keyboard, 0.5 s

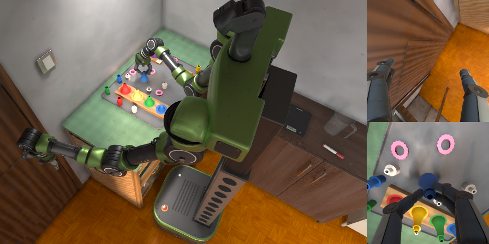R -132 1224 1130, 0 100 1, 99 0 12, 16, tips 0 -15 146, 12 17 147, -12 18 147. L -551 1180 499, -47 88 9, 86 48 -17, 126, tips 0 75 145, 12 -74 147, -12 -74 147. Base. Camera 1325, 8 84 54, 100 -9 0

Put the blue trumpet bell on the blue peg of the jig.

R> d54 r39 s98 q13 x15 index 0 -1 0 middle 0 -2 0
